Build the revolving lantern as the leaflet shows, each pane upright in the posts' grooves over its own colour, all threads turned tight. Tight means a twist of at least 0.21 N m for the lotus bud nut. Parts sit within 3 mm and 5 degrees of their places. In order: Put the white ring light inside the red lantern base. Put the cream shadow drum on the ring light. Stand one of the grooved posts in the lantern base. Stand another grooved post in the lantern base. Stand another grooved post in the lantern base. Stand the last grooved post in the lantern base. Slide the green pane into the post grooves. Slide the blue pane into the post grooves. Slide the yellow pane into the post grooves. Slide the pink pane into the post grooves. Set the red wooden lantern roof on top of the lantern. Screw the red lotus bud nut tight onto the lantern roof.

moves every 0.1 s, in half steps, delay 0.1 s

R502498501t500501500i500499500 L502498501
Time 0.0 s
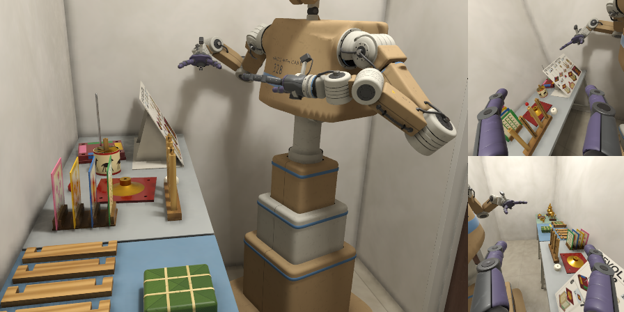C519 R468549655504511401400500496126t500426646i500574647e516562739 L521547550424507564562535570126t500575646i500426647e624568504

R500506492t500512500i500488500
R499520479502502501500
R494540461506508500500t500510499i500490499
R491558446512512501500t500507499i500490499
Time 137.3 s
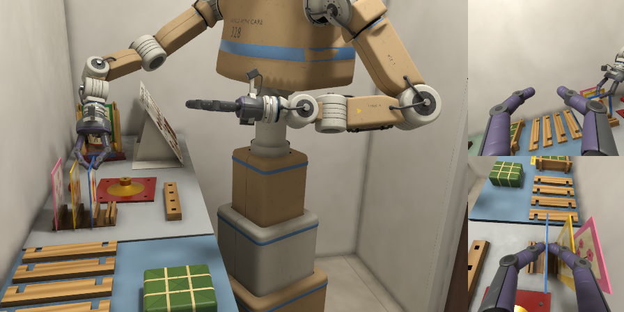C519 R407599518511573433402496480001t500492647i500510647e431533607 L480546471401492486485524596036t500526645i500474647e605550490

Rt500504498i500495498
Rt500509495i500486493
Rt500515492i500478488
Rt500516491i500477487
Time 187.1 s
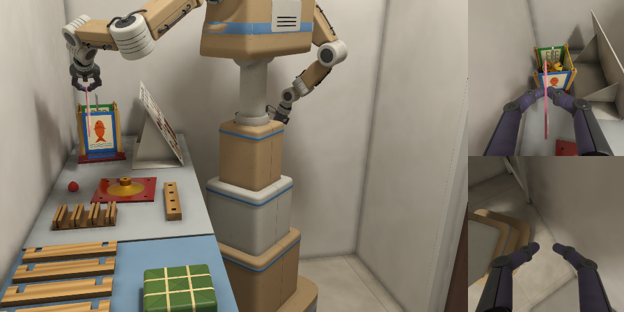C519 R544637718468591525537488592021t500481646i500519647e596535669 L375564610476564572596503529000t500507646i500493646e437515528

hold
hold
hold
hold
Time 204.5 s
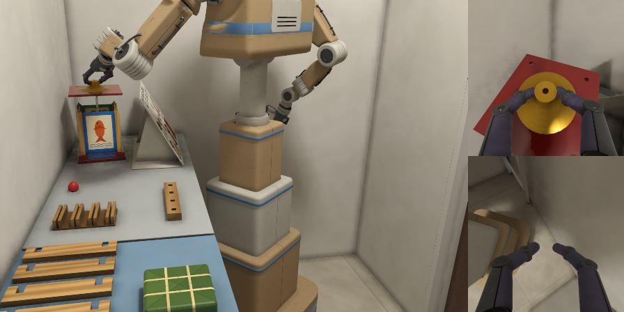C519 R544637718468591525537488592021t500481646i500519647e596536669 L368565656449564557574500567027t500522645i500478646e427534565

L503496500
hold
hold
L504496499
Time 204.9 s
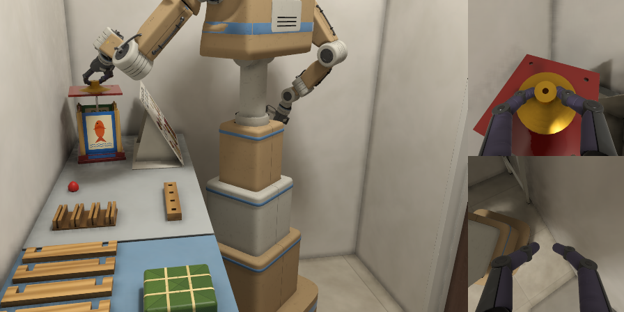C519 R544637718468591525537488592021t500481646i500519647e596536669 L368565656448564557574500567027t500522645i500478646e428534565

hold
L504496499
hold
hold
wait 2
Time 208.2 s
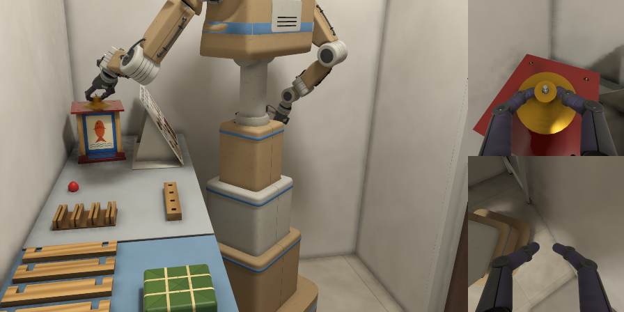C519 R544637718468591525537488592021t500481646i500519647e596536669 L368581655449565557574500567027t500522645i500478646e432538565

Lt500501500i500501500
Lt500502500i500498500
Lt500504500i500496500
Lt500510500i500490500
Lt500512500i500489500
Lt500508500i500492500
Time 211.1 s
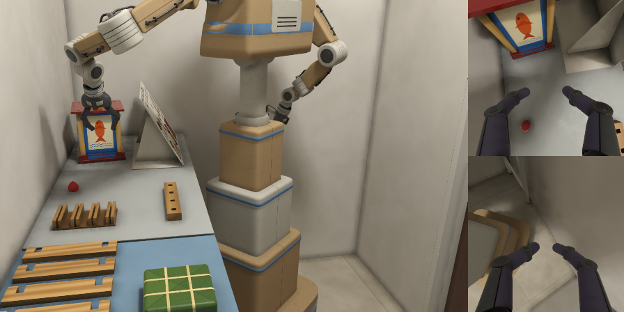C519 R544637718468591525537488592021t500481646i500519647e596536669 L390595596498590543600500506054t500536646i500465646e429512532

L531542418479530500500
L531544415480530502500
L531544415481530503500
L531544412481528506500
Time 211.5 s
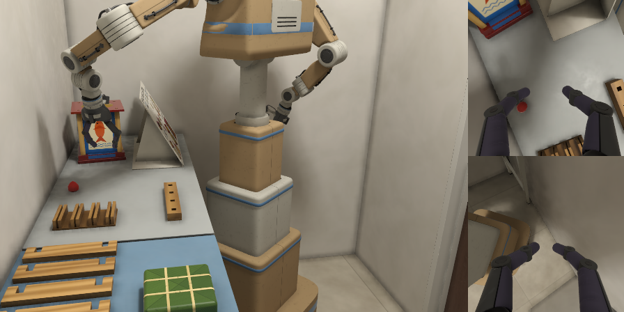C519 R544637718468591525537488592021t500481646i500519647e596536669 L396605578505596529598500482054t500536646i500465646e429510530

L529538419486522505500
L526530433489516502500
L518518457491510502500
L508506479
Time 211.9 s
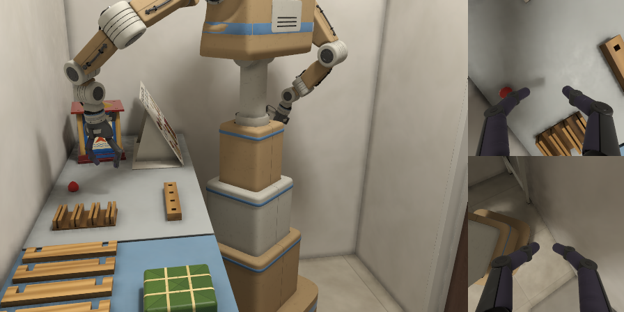C519 R544637718468591525537488592021t500481646i500519647e596536669 L402614561507598518594499466054t500536646i500465646e431508527

hold
hold
L500498503
hold
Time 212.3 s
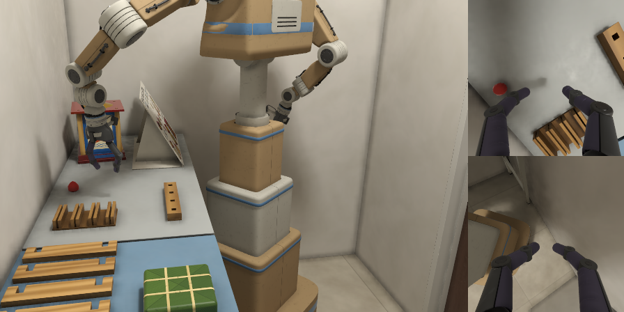C519 R544637718468591525537488592021t500481646i500519647e596536669 L403615558506599516593500464054t500536646i500465646e432508527

hold
hold
hold
L500496503
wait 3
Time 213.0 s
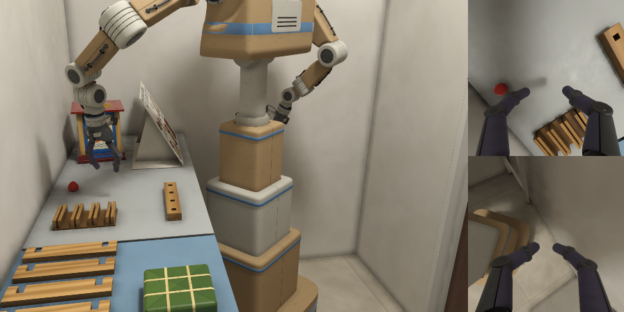C519 R544637718468591525537488592021t500481646i500519647e596536669 L403615558506599516593500464054t500536646i500465646e432508527

B499500496
B498502483
B495504465
B493505449
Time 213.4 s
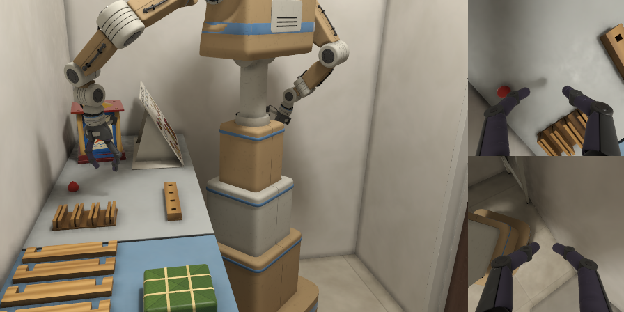C519 R547637717469591526540488591021t500481646i500519647e597536667 L401615562507599516592500461054t500536646i500465646e430508528

L503498500 B491506440
B490507434
B491507437
B492506446
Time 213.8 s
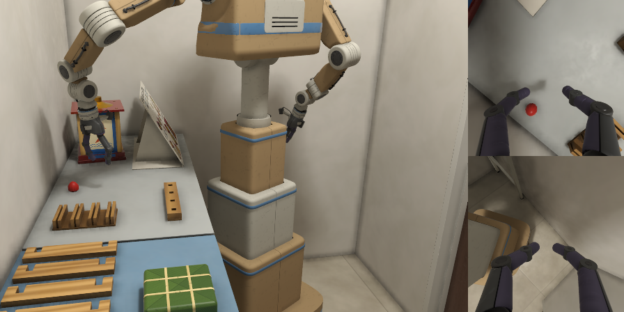C519 R563637706474591531556488582021t500481646i500519647e603536649 L391615579510599514584500445054t500536646i500465646e415508541

B494504458
B497502477
hold
hold
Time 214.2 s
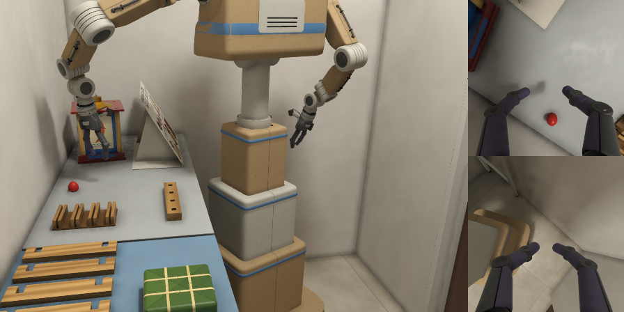C519 R571637698477591534564488576021t500481646i500519647e605536636 L387615590511599513578500437054t500536646i500465646e405508551

hold
hold
hold
L492502486499502502500
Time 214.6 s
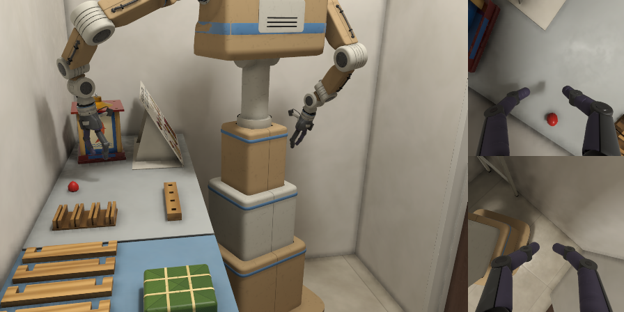C519 R570637699477591534564488576021t500481646i500519647e605536636 L387615590511599513578500437054t500536646i500465646e405508551

L483504470496506502500
L470500448494514506500
L460494433492520509500
L454490423490524510500
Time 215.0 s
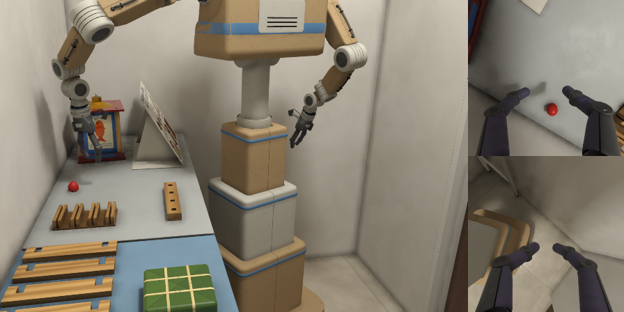C519 R570637699477591534564488576021t500481646i500519647e605536636 L382616582509599510573500432054t500536646i500465646e405507551

L456488424489526512500
L465506441491522511500
L478528462492516509500
L490538481496510507500
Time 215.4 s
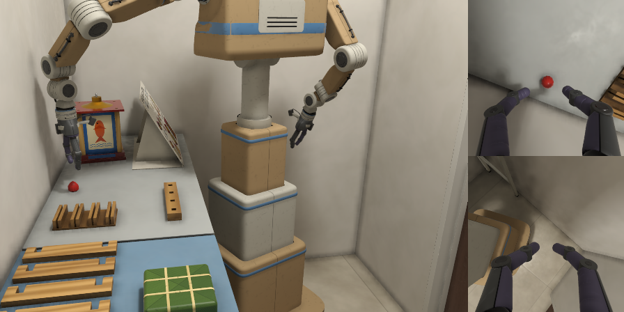C519 R570637698477591534564488576021t500481646i500519647e605536636 L373617567503600502561500421054t500536646i500465646e404504550

L497536494497506505500
L500524500
L502510501499502502500
L502500501
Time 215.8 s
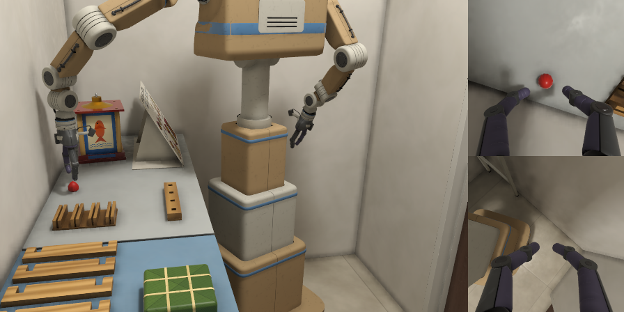C519 R570637699477591534564488576021t500481646i500519647e605536636 L372624566500600500557500418054t500536646i500465646e405511553

hold
L502498501
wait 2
L502510501500498500500t500496500i500504500
L502524501i500507499
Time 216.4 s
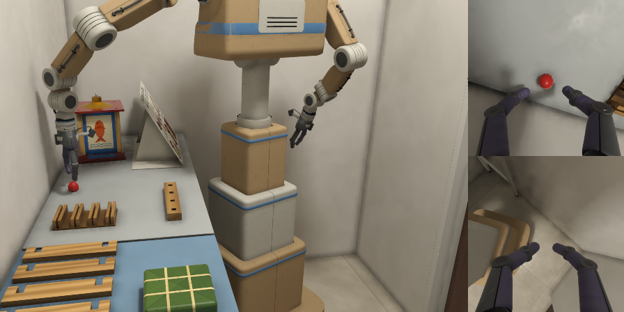C519 R570637699477591534564488576021t500481646i500519647e605536636 L372624566500600500557500418054t500536646i500465646e406512553

L502536504500498500500i500504500
L502538501498498499500t500494499i500509498
L502532501t500500501i500500501
L502524501t500500501i500498501
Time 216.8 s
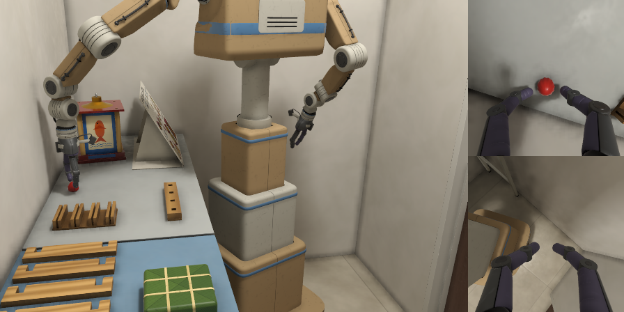C519 R570637698477591534564488576021t500481646i500519647e605536636 L372631566501600500558500419043t500531646i500471646e407519560

L502512501499500502500
hold
hold
hold
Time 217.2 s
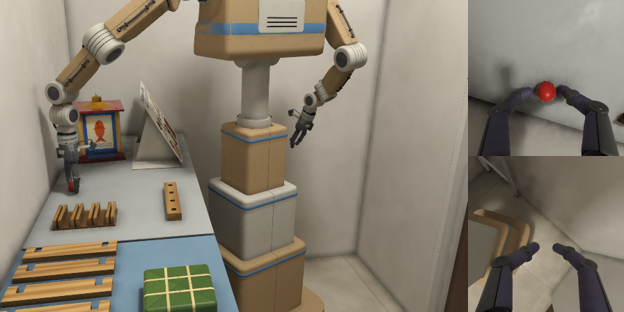C519 R570637699477591534564488576021t500481646i500519647e605536636 L372635566500600500559500419044t500531646i500470647e407523564

Lt500494500i500505500
hold
Lt500494500i500505500
Lt500494500i500505500
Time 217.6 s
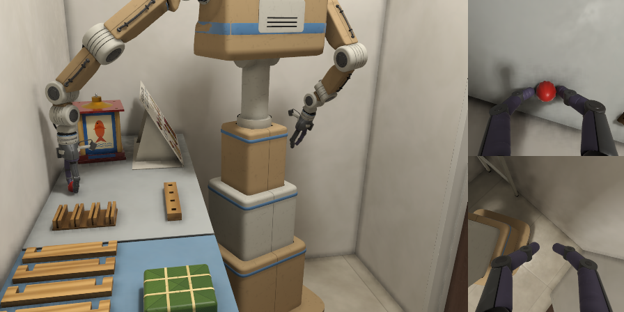C519 R570637699477591534564488576021t500481646i500519647e605536636 L372635566500600500559500419035t500525646i500474647e407523564

Lt500494500i500505500
Lt500494500i500505500
Lt500498499i500502499
Lt500493497i500510496
Lt500488495i500519493
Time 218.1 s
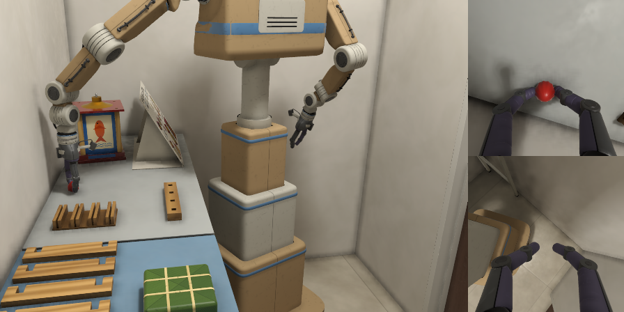C519 R570637699477591534564488576021t500481646i500519647e605536636 L372635566500600500559500419027t500520647i500477647e407523564

Lt500484494i500524491
L502488501
L502472501i500522492
L502450501
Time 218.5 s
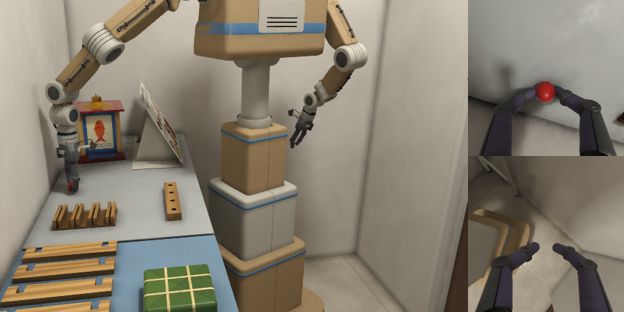C519 R570637699477591534564488576021t500481646i500519647e605536636 L372634566500600500559500419024t500519646i500479646e407522563

L501428505
L502414522500498500500
L501412547
L500414569501498498500
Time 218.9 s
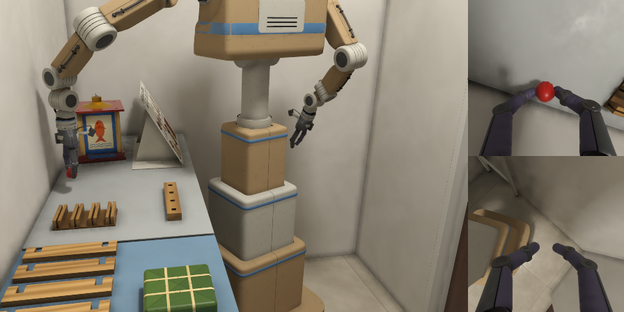C519 R570637698477591534564488576021t500481646i500519647e605536636 L372621568500600499559500419024t500519646i500479646e405510553

L499422578501498498500
L498424584501496498500
L497426586
L498426589500498500500
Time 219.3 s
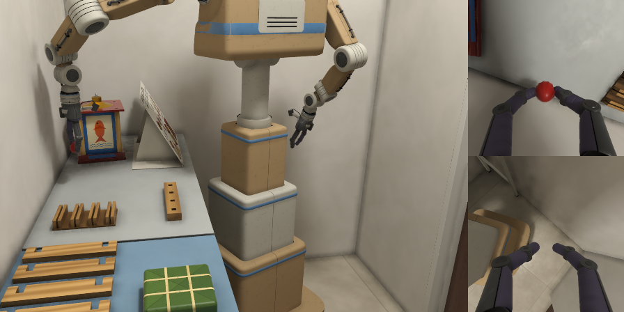C519 R570637699477591534564488576021t500481646i500519647e605536636 L371605583500600500561500420024t500519646i500479646e401502553

L498432589500498500500e480506544
L497434590501496498500e475502555
L498436589e473496563
L499438591500496500500e467478573
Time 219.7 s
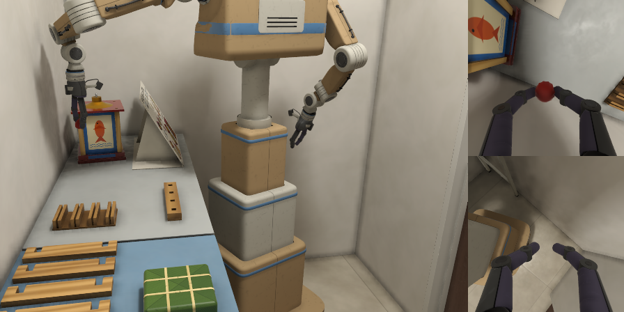C519 R570637699477591534564488576021t500481646i500519647e605536636 L370590602500600500562500422024t500519646i500479646e397502561

L499440591500496500500e466458575
L498438593e468446581
L498440593500498500500e475444585
L497442595500496500500e482446591
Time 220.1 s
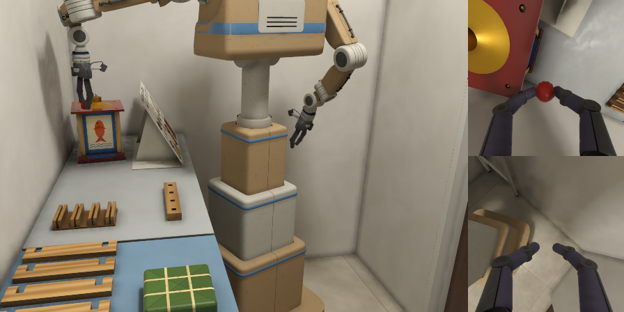C519 R570637699477591534564488576021t500481646i500519647e605536636 L370578622500600500564500423024t500519646i500479646e390495577

L495442598e492452599
L497448595500498500500e501458599
L499460587500498500500e510460591
L500472573e514466580
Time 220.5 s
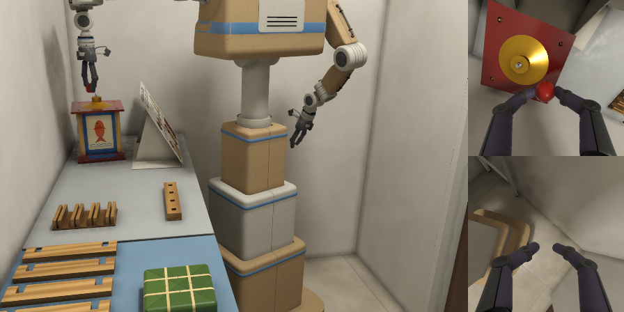C519 R570637699477591534564488576021t500481646i500519647e605535636 L368567642501600500566499425024t500519646i500479646e388484597

L500486553e513478563
L500498537501500503500e512490544
L500512521e506498529
L501520510e505502519
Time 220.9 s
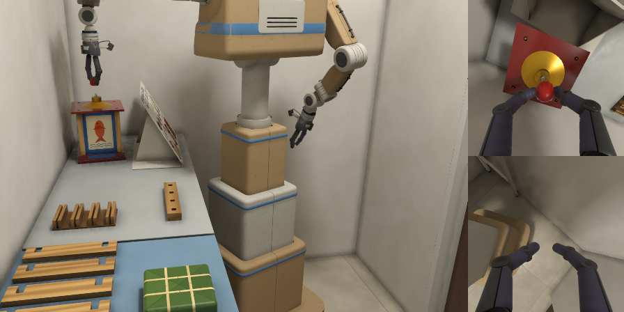C519 R570637699477591534564488576021t500481646i500519647e605536636 L368564655500600499566499425024t500519646i500479646e391479611

L502522504e502506513
L504518500e501506505
L503510499
L504504498
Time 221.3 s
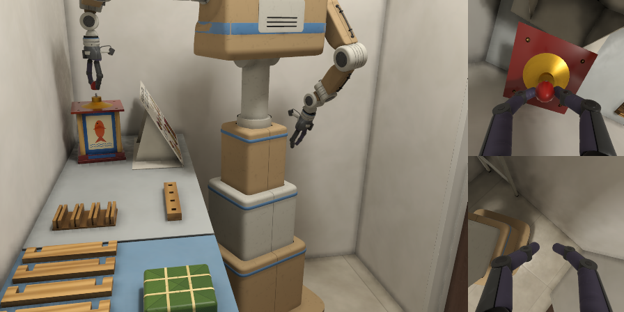C519 R570637699477591534564488576021t500481646i500519647e605536636 L367569656500600500566500425024t500519646i500479646e392480613

hold
L503498499
hold
hold
hold
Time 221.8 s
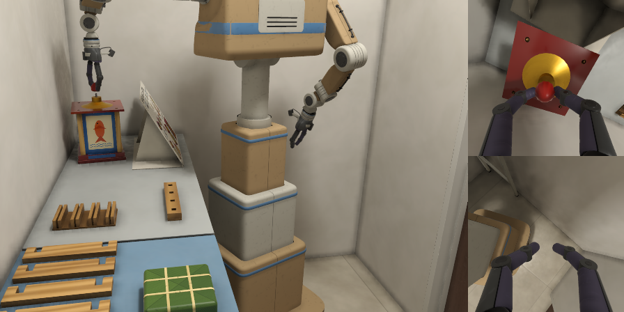C519 R570637699477591534564488576021t500481646i500519647e605536636 L367570656500600500566500425024t500519646i500479646e392481613

L504496498500498500500
hold
L505496496500500500500
hold
hold
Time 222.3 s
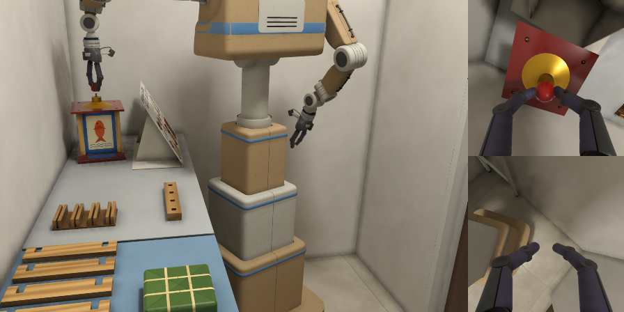C519 R570637699477591534564488576021t500481646i500519647e605536636 L368570656500600500567500426024t500519646i500479646e392480613

hold
L503496499500460500500e500496504
L503498499500418500500
L503496499500402500500
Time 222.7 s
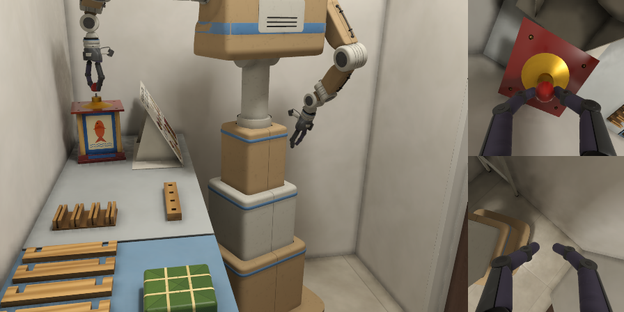C519 R570637699477591534564488576021t500481646i500519647e605536636 L368570656500600500580500440024t500519646i500479646e392480613

L503496499500406500500
L503496499500442500500
hold
hold
